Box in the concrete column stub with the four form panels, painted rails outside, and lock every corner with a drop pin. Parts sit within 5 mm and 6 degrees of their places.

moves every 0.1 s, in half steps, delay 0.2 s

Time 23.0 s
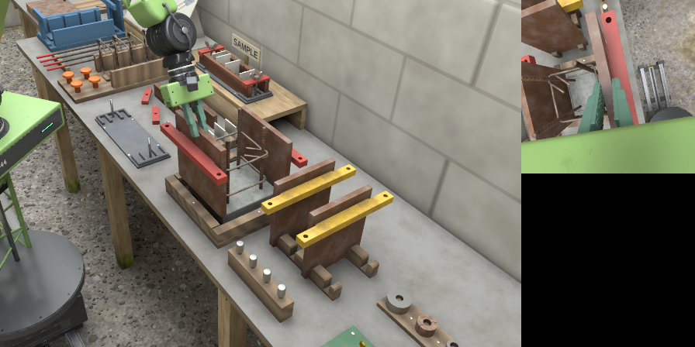C537 R472680507530587460420500440014e385533546

R500532500499500502500
R499532502
R499526502
R499518502499500502500
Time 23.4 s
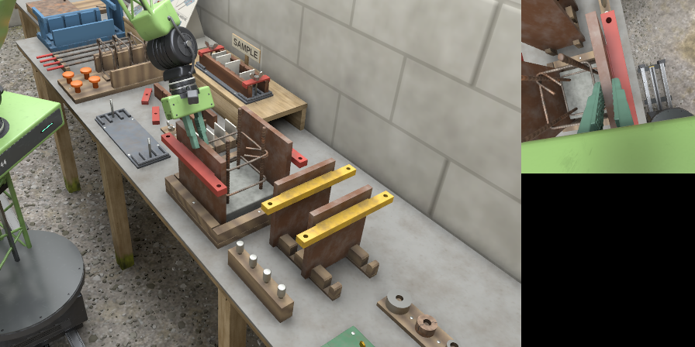C537 R473688507529587460420499440014e391536545

hold
hold
R498498499
hold
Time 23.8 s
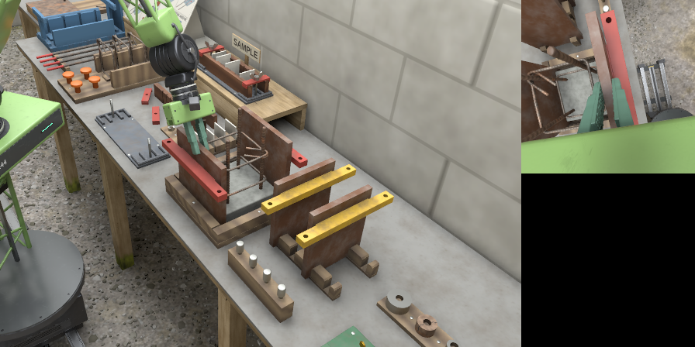C537 R473690508529587460420499440014e393538544

R498500499500500500510
R498500499500500500504
hold
hold
